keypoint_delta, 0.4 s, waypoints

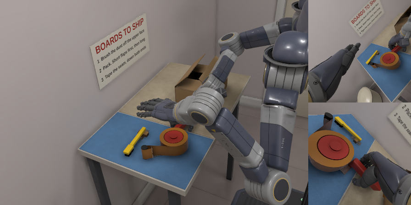R 46 772 928, -2 100 0, -94 -2 33, 50, tips 15 14 124, 21 79 125, 4 80 125, -13 80 122, -28 82 110. L -11 562 679, -17 96 21, 62 27 -73, 30, tips 57 -103 75, 27 -143 97, 4 -154 102, -17 -145 98, -39 -120 89. Base. Camera 788, -5 57 82, 100 9 0

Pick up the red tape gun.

R500500500496501502504501499t500503500i500496500m500496500r500496500l500497500 L500500500497499503503501497t500499500i500500500m500501499r500501500l500498498 B499500500
